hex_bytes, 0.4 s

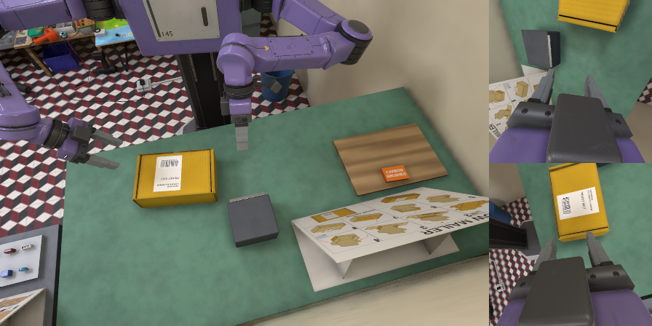R -362 622 354, 64 77 5, 7 0 -100, 60. L -19 599 382, 3 91 -42, -7 42 91, 60. Camera 779, -2 89 46, 100 2 0

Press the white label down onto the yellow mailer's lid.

6F280D6988008008005CC8008008008008008005D3
